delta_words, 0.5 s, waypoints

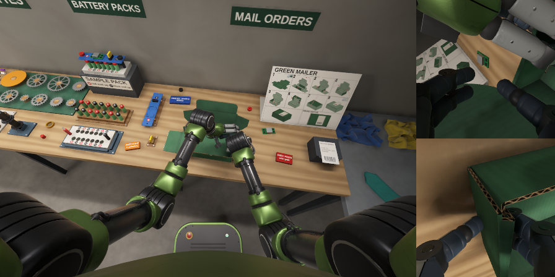R 126 842 412, -24 89 39, -93 -32 17, 5, tips 0 -10 147, 12 10 146, -12 14 144. L 124 751 456, 83 52 18, -54 84 6, 25, tips 0 21 145, 12 -20 146, -12 -21 147. Base. Head 0 60. Camera 878, 0 87 50, 100 0 0

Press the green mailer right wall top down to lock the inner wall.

R down 4 tipaway 0 close 5t500516493i500484493m500486494 L right 20 down 32 near 3 tipaway 8 cw 10 tipleft 5t500500500i500500500m500500499 B500500500
